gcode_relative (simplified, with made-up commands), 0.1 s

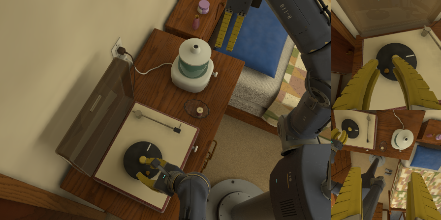R 348 -396 1657, 0 0 -100, -39 -92 0, 110. L 604 -98 1256, 64 -39 -66, -52 -86 0, 34. Camera 540 117 2284, -1 -40 -92, -100 2 0

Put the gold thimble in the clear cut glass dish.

T2 G91 G1 X2.1 Y-1.5 Z-6.3 A0.0 B0.0 C0.0 S33.6
